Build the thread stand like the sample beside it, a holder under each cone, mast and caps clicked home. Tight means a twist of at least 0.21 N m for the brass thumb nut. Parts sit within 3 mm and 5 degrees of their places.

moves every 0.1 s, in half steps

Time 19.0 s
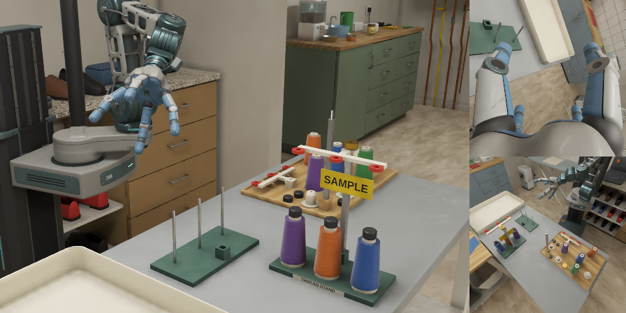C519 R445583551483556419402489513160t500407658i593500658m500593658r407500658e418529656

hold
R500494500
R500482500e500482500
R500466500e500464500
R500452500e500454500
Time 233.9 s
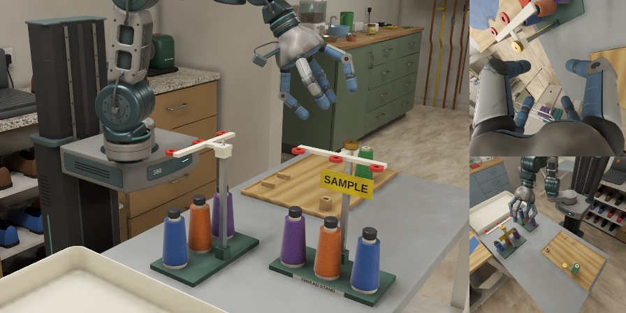C519 R548564534551582475528512595090t500445658i557500658m500554658r443500658e446511569

R593492553507480486500t500512500i488500500m500488500r512500500
R593494555515478488500t500513500i488500500m500488500r512500500e557516483
R587500558519476494500t500513500i487500500m500487500r513500500
R580510561520474499500t500512500i487500500m500488500r513500500
R572524571517474506500t500506500i489500500m500494500r511500500
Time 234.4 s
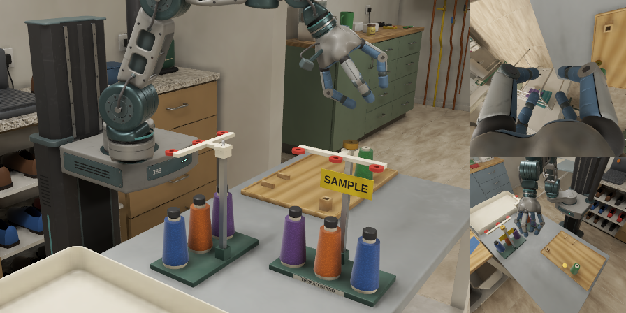C519 R572563550559580496509499600052t500465658i539500658m500536658r461500658e463516566

R559538577510476512500t500503500m500495500r506500500
R543550580501478520500t500504498i495500498m500495498r504500498
R532560582494480523500t500501500i498500500m500498500r502500500
R522566580490482526500i499500500r501500500
R514568578489482530500
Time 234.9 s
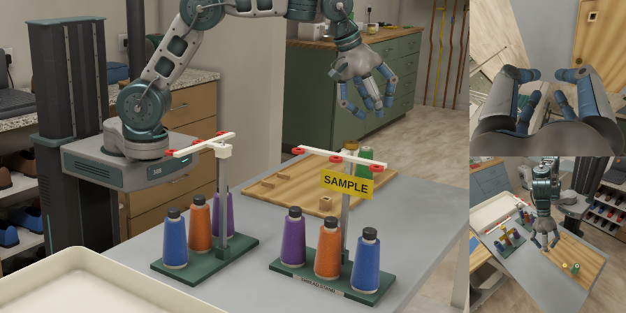C519 R583579573540591506489499599044t500469658i531500658m500532657r468500658e483521571

R510570576488482532500
R512570577489482530500
R512568579491482531500
R510568576491480531500
R511570574492480529500
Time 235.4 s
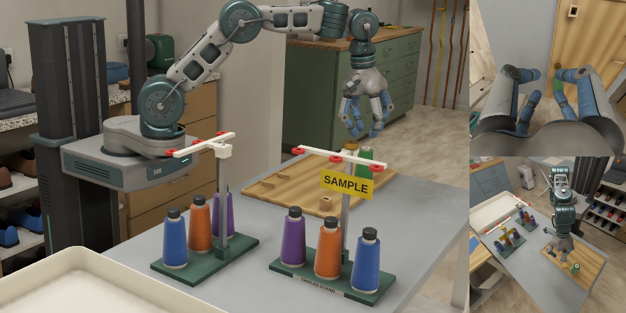C519 R585596592515599503473502596044t500468658i531500658m500532658r468500658e503530584

R511566568494484528500
R507558545497490520500
R504550523498494510500
R500530506
R499514502
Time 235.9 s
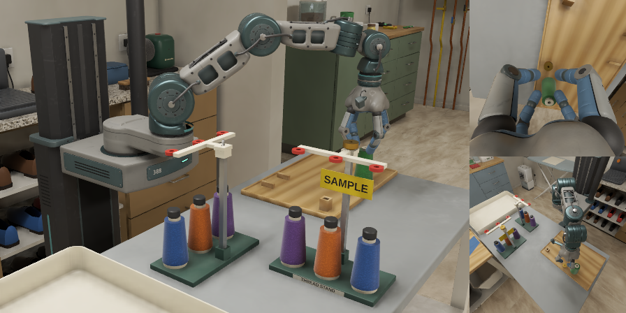C519 R586610602500600500464500593044t500468658i531500658m500532658r468500658e515538593

hold
hold
hold
hold
R498522499e501512496
R497546501
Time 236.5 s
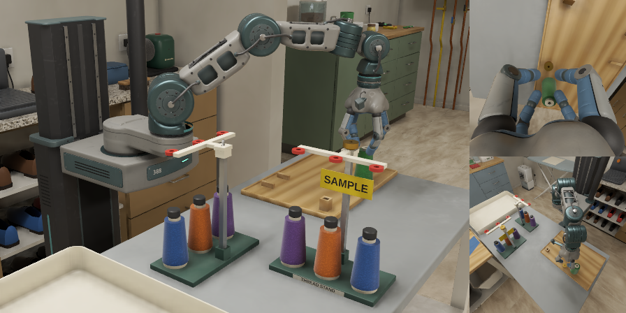C519 R586612602500600500464500593044t500468658i531500658m500532658r468500658e515539592

R498568499
R499578502
R500578500
R500566500
R500552500
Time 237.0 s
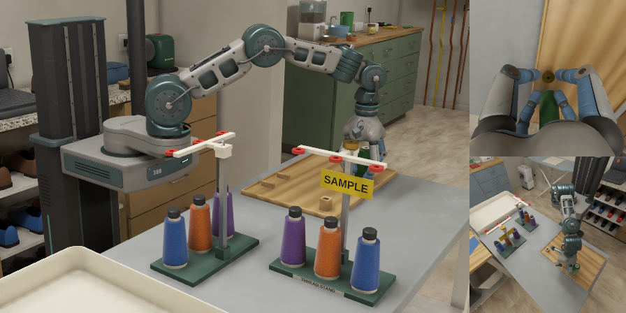C519 R586629602500600500464500593044t500468658i531500658m500532658r468500658e517545592

R500540500
R500524500
R500510500
R500502500
hold
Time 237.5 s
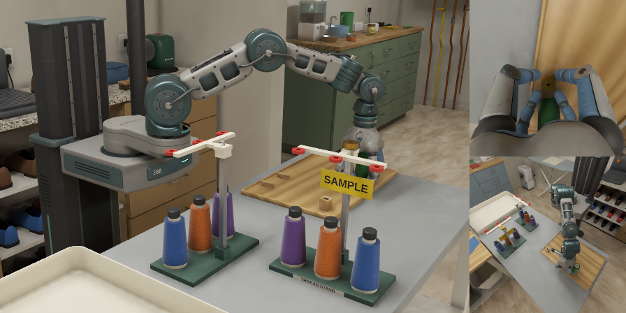C519 R586637602500600500464500593044t500469658i531500658m500532658r468500658e518548592

hold
Rt500506500i495500500m500494500r505500500
hold
Ri495500500r505500500
Rt500504498i494500498m500495498r505500498
R497500501t500501500i499500500m500499500r502500500
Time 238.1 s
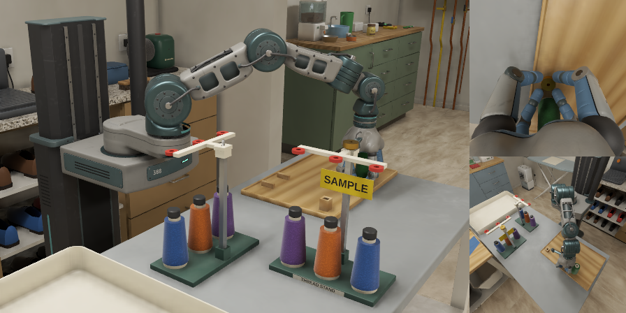C519 R586637602500600500464500593032t500475658i526500657m500526657r474500657e518548592

R494500504
R494500504t500495501i505500501m500504501r496500501
Rt500496500i504500500
Rm500503500
hold
R500502500
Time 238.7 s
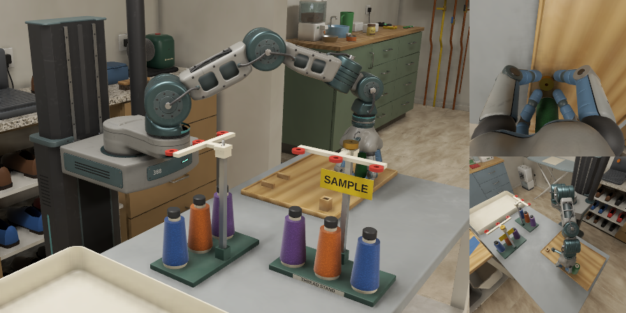C519 R585637603500600500464500593038t500471658i529500657m500529658r471500658e518547592

R501506498
R501508498
R501506498
R500504500
Rt500499500
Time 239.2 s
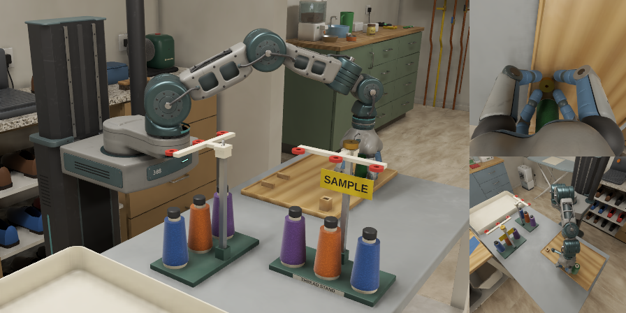C519 R585638603500600500464500593037t500472657i529500657m500529658r471500658e518548592

Rt500504500i496500500m500495500r506500500
hold
Rt500504500i496500500m500495500r506500500
Rt500504500i495500500m500495500r506500500
Rt500505500m500495500r506500500
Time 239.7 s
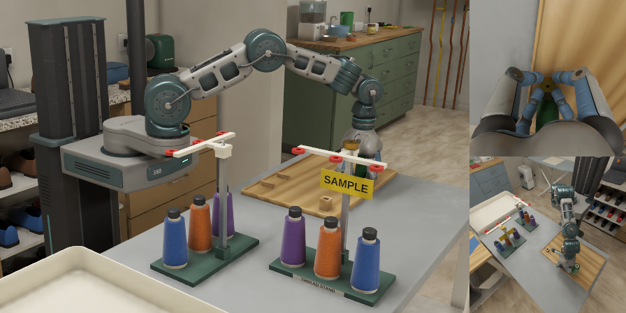C519 R585638603500600500464500593029t500476657i525500657m500524658r476500658e518548592

Rt500499500i495500500m500499499r503500499
Rt500502498i496500498m500495497r506500497
Rt500507496i490500495m500488494r512500494
Rt500512495i484500492m500482492r519500491
Ri483500491m500482491r519500490
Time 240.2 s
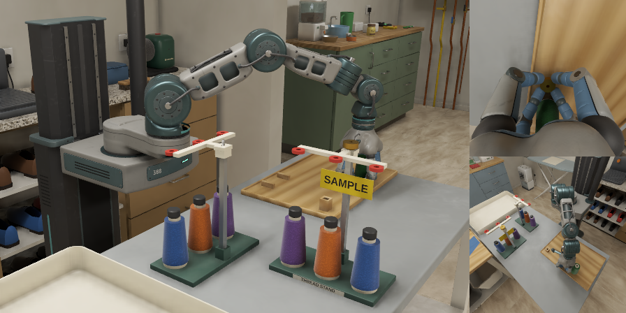C519 R585639603500600500464500593025t500478656i522500657m500522657r479500657e518548592

hold
Rr518500491
hold
hold
R500476500
R499452497
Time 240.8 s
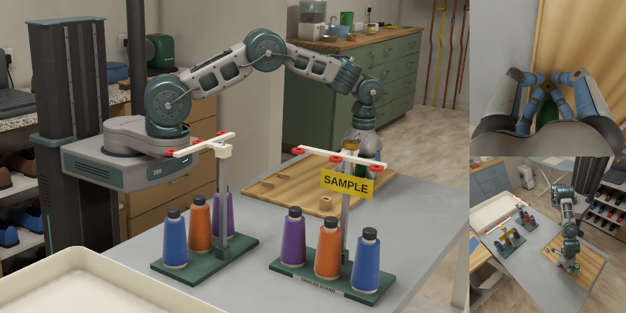C519 R585638603500600500464500593024t500479657i522500657m500521657r479500657e518547592

R494428487498500495500
R488416474495500490500
R479412454494502481500e431442473
R473418441492502476500e412440466
R468422431489502472500e408442466
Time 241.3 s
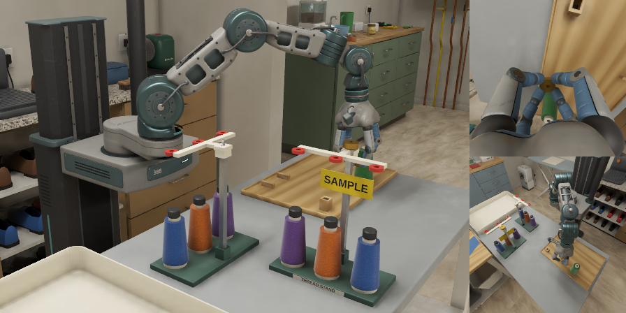C519 R582616594513599496466508594024t500479657i522500657m500521657r479500657e504534587

R469422433489502471500
R469424433489502471500
R468424431489502471500
R468426431489502472500
R468426431491502473500
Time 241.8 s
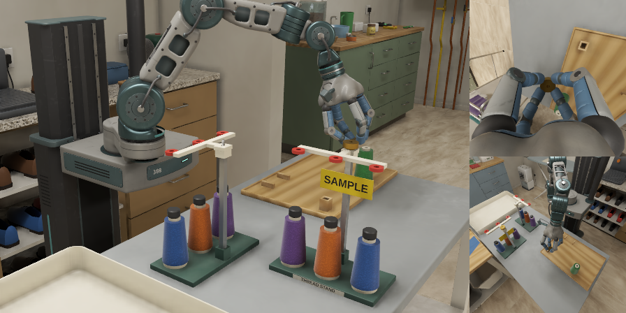C519 R574596575539591486472526592024t500479657i522500657m500521657r479500657e479521579

R467430428490502475500
R464434425489502477500
R460438424490504481500
R456444422490504486500
R452450421491504490500
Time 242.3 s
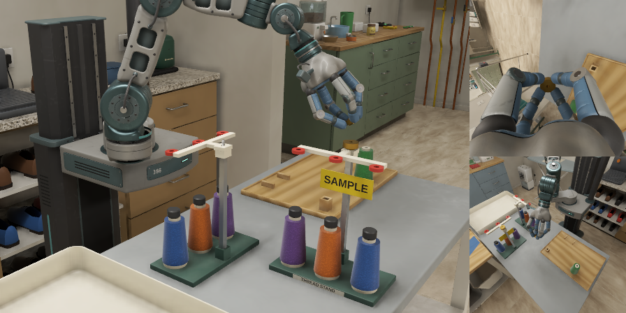C519 R564578555556580477481539590024t500479657i522500657m500521657r479500657e458514572

R449456417491506495500
R447462417492506499500
R445466418492506504500
R438470420493506508500
R433474422496506511500
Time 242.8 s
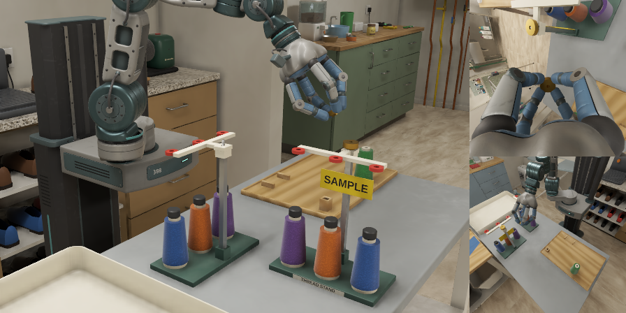C519 R550568533554578469485546588023t500479657i522500657m500521657r479500657e445512569

R426480428501506515500
R420484434506506519500
R416490446513504524500
R414494456518502528500
R417500465521502531500
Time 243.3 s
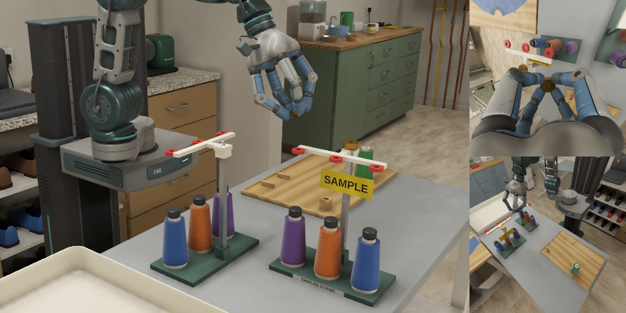C519 R528565517538589473481536591023t500479657i522500657m500521657r479500657e439511566

R422504476522502532500e510510474
R424508481522502532500
R424508481522502532500
R430508483521502529500
R435508485520502527500e512516466
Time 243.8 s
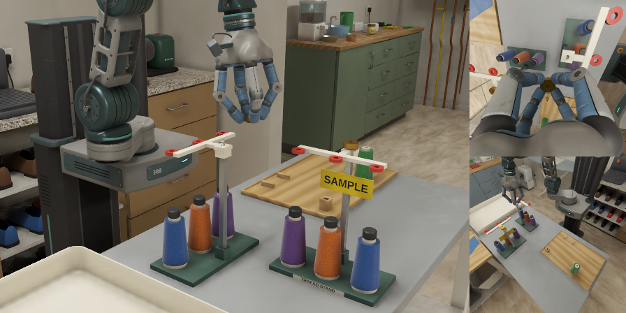C519 R507567512512599491475511596023t500479657i522500657m500521657r479500657e442514559

R447512487516502521500
R463516491512500515500
R484514496507500509500
R496508499
R500504500
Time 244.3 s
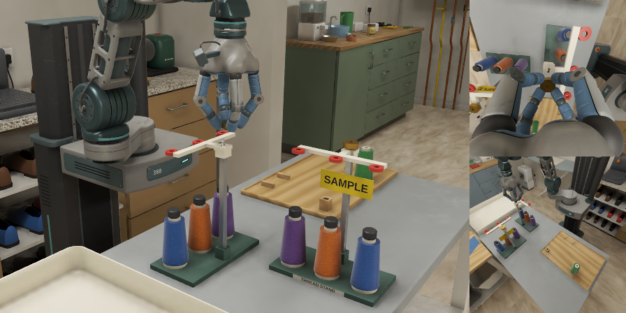C519 R498569510500600500475500597023t500479657i522500657m500521657r479500657e444516555

R500502500
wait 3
R500500500
hold
hold
R491504488
R485510477
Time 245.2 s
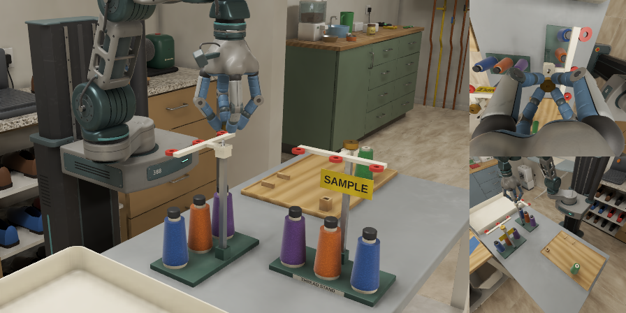C519 R498570509500600500476500597023t500479657i522500657m500521657r479500657e443516555

R485514477
R493516489e491506488
R499516497i483499491m500483492r518499491e490510488
R498514499e490512486
R500512500e493512491
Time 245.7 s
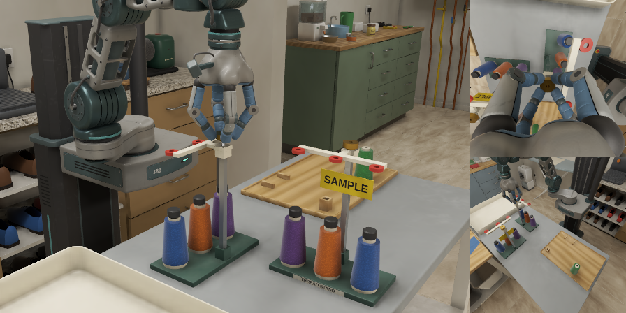C519 R496574506500600500476500597023t500479657i522500657m500521657r479500657e441518551

R500514500e494510493
R500514500
hold
R499502497
hold
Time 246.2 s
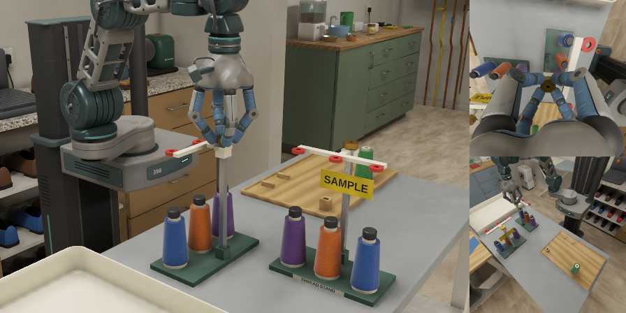C519 R496576506500600500475500597023t500479656i522500656m500522657r479500657e441519551

hold
R499502497500528500500
R499502497500560500500e499508502
R499502497500588500500
R499502497500606500500
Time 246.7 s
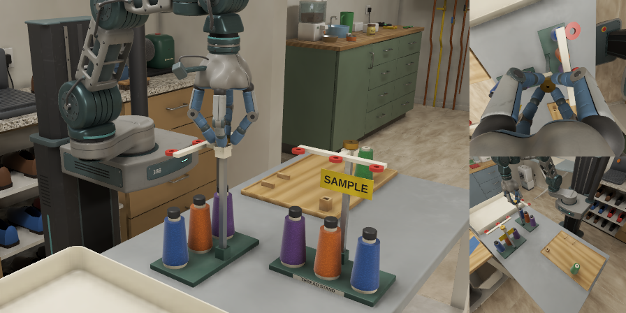C519 R496576506500600500522500598023t500479656i522500656m500522657r479500657e440520552

R501502498500616500500
R501502498500620500500
R499502497500620500500
R501502498500620500500
R501502498500620500500e526500503
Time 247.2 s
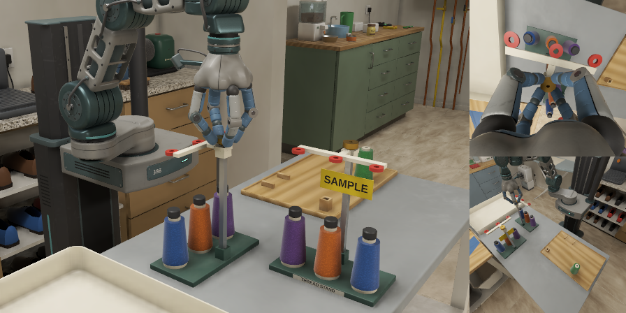C519 R496576506500600500596500527023t500479657i522500657m500522657r479500657e443520553

R501502498500620500500
R501502498500620500500
R501502498499620502500
R501502498499622502500
R501502498500622500500
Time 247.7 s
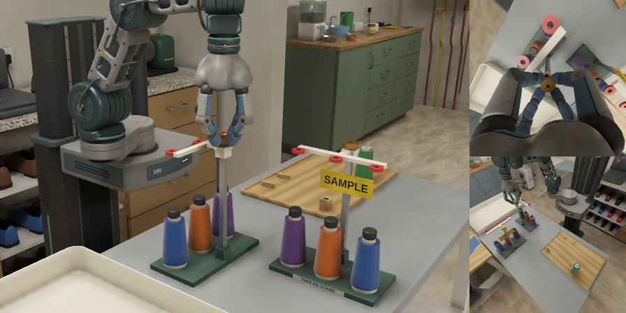C519 R496576506500600500576500435023t500478657i522500656m500521657r479500657e450520553

R501502498500620500500
R501502498500620500500e527500497
R501502498499620502500e517500500
R501502498500620500500e506500500
R501502498500620500500e500500500
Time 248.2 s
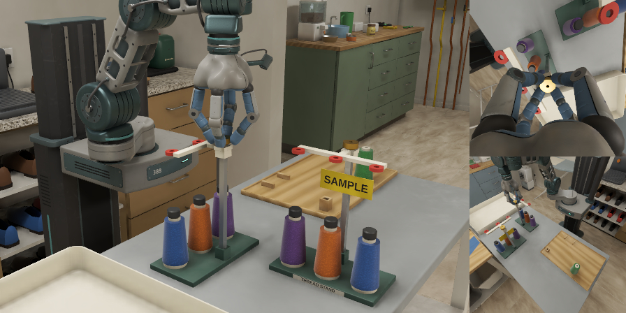C519 R496576506500600500467500406023t500478657i522500656m500521657r479500657e455520553

R501502498500620500500e498500499
R501502498500622500500e501500498
R501502498500622500500e501502498
R501502496500620500500e500502500
R501502496500620500500e500502500
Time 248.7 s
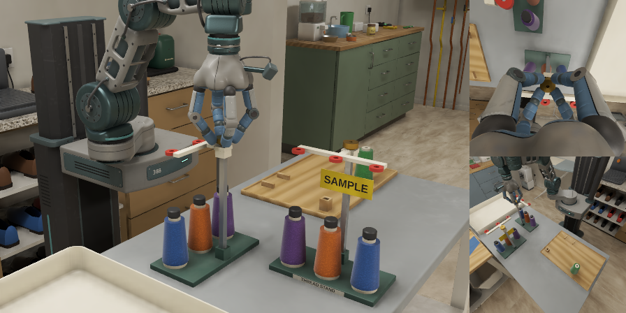C519 R496576506500600500401500485023t500479657i522500656m500521657r479500657e455520553

R501502496500620500500e501502498
R501502498500618500500e501502498
R501502498500604500500e501502498
R501502496499582502500e500500500
R500502496499548502500
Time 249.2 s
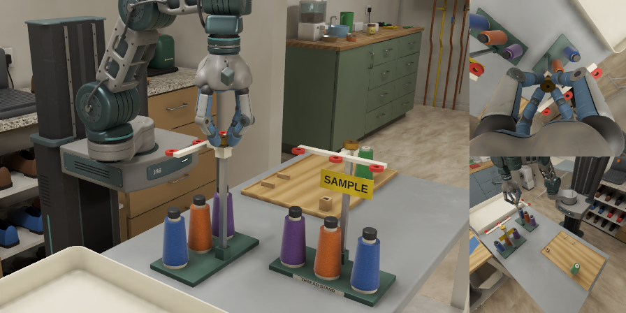C519 R496576506500600501426499568023t500479657i522500656m500521657r479500657e455520553

R499502497498520499500
hold
R499502497500500500500
hold
hold
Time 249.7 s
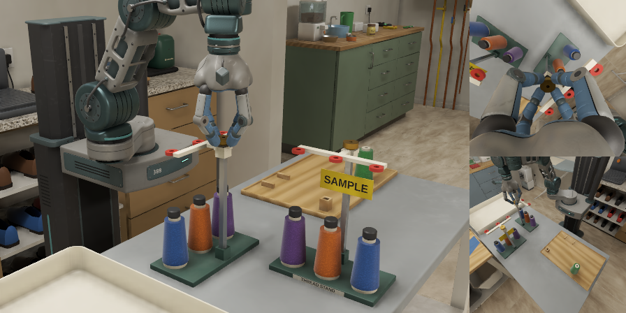C519 R496576506500600500429500571024t500478657i522500656m500522657r479500658e455520552

Rt500508496i487499494m500486494r515499493
Rt500503499i495500498m500495498r506500498
Rt500499500i501500500m500501500r499500500
Rt500497500i503500500m500503500r497500500
Rt500495500i505500500m500505500r495500500
Rt500494500i506500500m500506499r494500499
Ri504500501m500505500r494500499
Rt500498501m500502500r497500500
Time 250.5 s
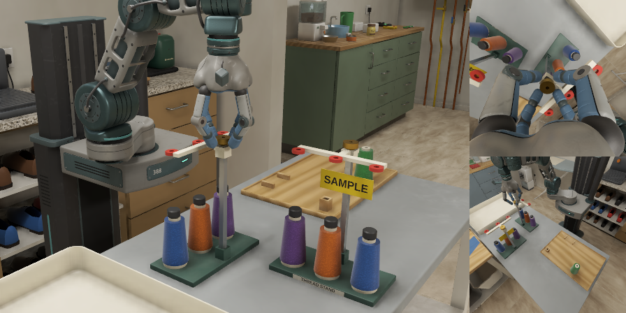C519 R496577506500600500429500571036t500473657i527500657m500528657r473500657e455520552

R502500501500496500500
R502500501500474500500
R500500500500444500500
R498498499500412500500
R498498499500392500500
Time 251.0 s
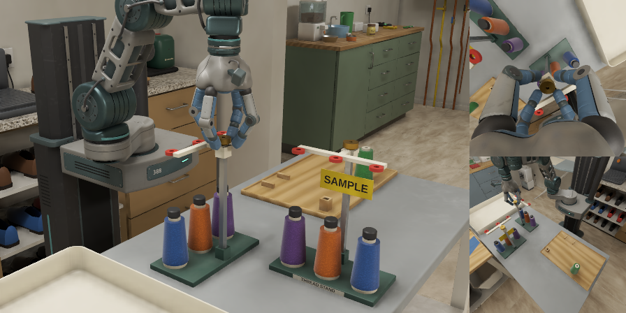C519 R496577506500600500412500548038t500471658i529500657m500529657r470500658e452520553

R500498500500382500500
R500498500501380498500
R500498500501380498500
R500498500501380498500
R500498500501380498500
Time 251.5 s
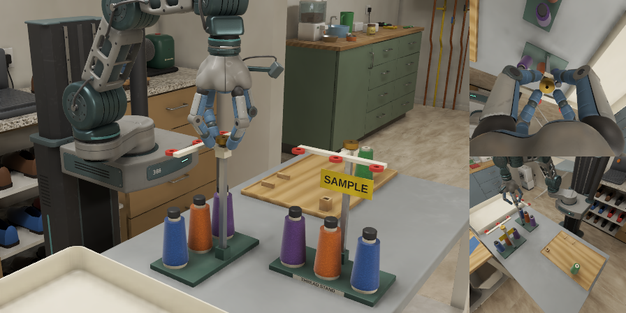C519 R496577506499600500423500436038t500471658i529500657m500529657r470500658e446520553

R500498500501380498500
R501496498501382498500
R501496498500384500500
R501498498500384500500
R502498501500382500500
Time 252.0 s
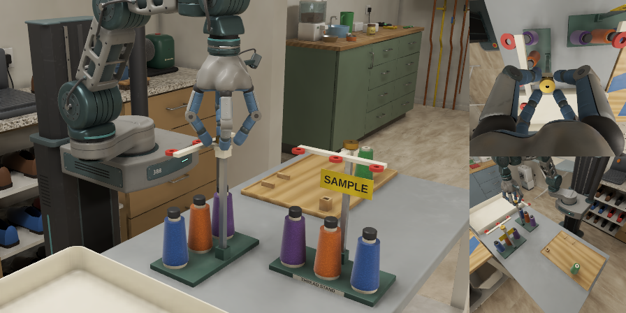C519 R496577506500600500522500402038t500471658i529500657m500529657r470500658e441520552

R500498500500380500500
R499498497500380500500
R500502500500380500500
R502504501500380500500
R499502502500380500500
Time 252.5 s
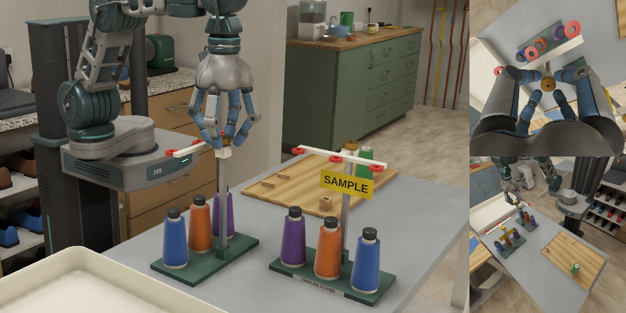C519 R496576506500600499597500476038t500471658i529500657m500529657r470500658e440521549

R500502500502380501500
R500502500502380501500
R502502501502380501500
R499500502500380500500
R500500500500380500500
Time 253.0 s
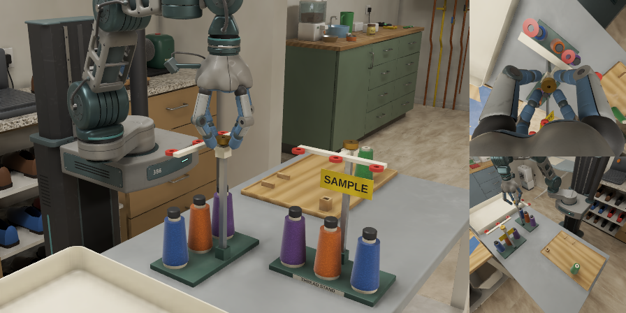C519 R496576506500600500573500568038t500471658i529500657m500529657r470500658e443520546

R500500500500380500500
R500500500500380500500
R500500500500396500500
R500500500500416500500
R500500500500448500500e501498503
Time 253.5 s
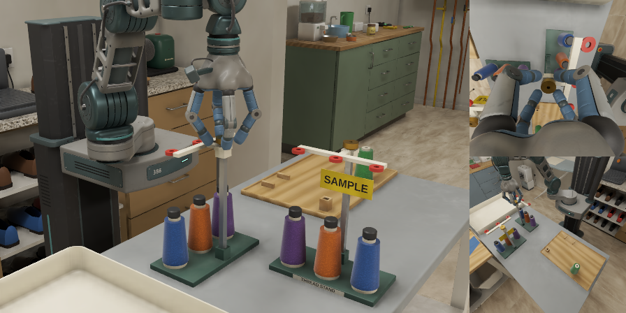C519 R496576506501600500472500596038t500471658i529500657m500529657r470500658e447520543

hold
hold
hold
Rt500504500i497500500m500497500r504500500
Rt500506500i495500500m500496500r505500500
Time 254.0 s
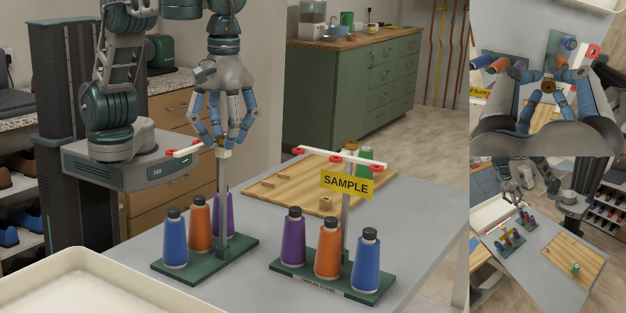C519 R496576506500600500464500593037t500472658i528500657m500528657r471500658e446520544

Rt500506500m500496500r506500500
Rt500506500i495500500m500496500r506500500
Rt500506500i495500500m500495500r506500500
Rt500506500i495500500m500501500r501500500
Rt500502499i498500499m500498499r503500499
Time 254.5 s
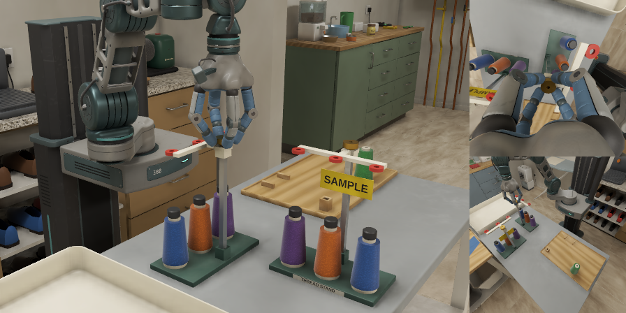C519 R496576506501600500464500593026t500480659i522500658m500525658r477500658e446520544

Rt500506496i491500496m500490496r511500495
Rt500510494i485500492m500482492r518500491
Rt500509496i488500494m500486494r515500493
R500500500499502502500i488500494
R500500500499524502500
R500500500500552500500
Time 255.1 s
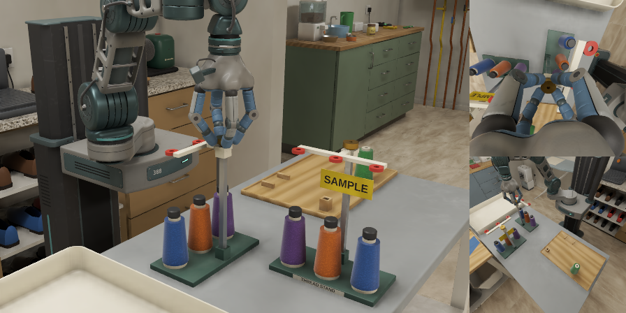C519 R496576506500600500476500597024t500481657i521500657m500524657r478500658e446520544

R500500500501584498500
R500500500500608500500t500510495i486500493m500485493r515500492
R500500500500618500500t500511495i484500492m500483492r517500492
R502500501500620500500t500512494i483500491m500481491r519500491
R502500501500620500500
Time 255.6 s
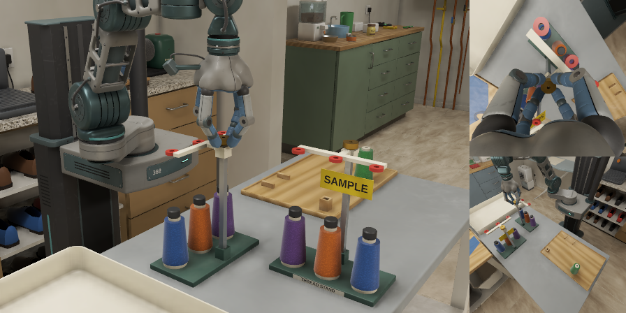C519 R495576506500600500560500580023t500481657i521500657m500523657r479500657e443520546

R503500499500622500500
R503500499498622499500
R503500499498620499500
R503500499500620500500
R503500497500620500500
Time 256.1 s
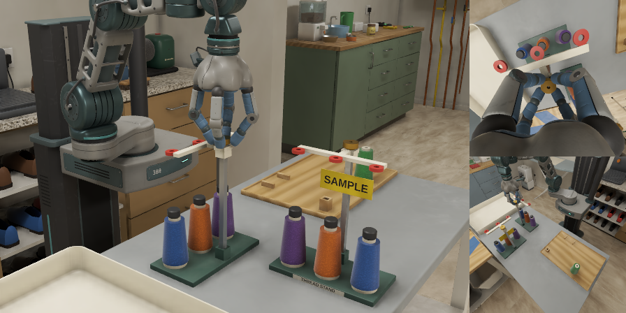C519 R495577506500600500598500482023t500481657i521500657m500523657r479500657e440520549

R503500497498622499500
R501500496498622499500
R504500495498620499500e504506506
R504500495500620500500
R502500494500622500500
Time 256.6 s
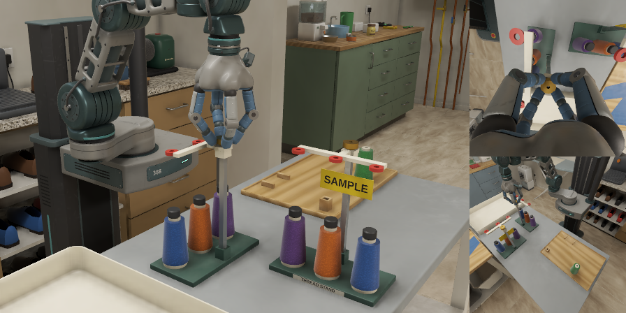C519 R496576507499600501517501401023t500481657i521500657m500523657r479500657e441521552

R502500494498622499500
R500500496498620499500
R500500496498620499500
R500500496498622499500
R498500495498622499500
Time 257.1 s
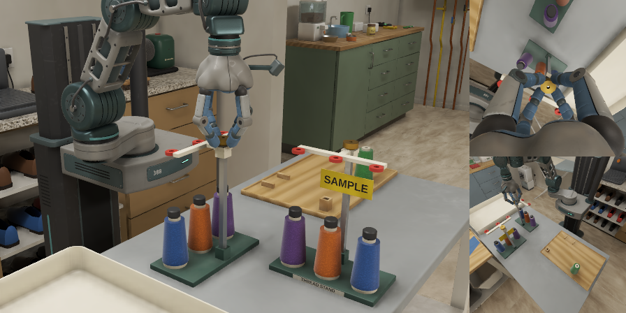C519 R496577506500600500419501442023t500481657i521500657m500523657r479500658e446521553

R498500495499620502500
R497500497499620502500
R499500497499622502500
R497500497499620502500e525498496
R499500497499606502500
